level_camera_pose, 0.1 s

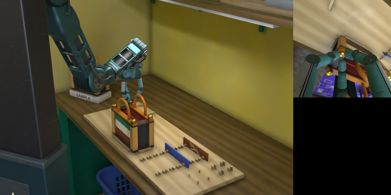R -75 637 1493, 0 100 0, 51 0 -86, 13, tips 0 -15 153, 13 7 153, -13 8 153. Base. Camera 813, 0 39 92, 100 1 0
R481659623500600500551500414013t500500500i500500500m500500500 B500500500

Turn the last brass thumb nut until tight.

R481660623500600500585499447012i499500500m501500499
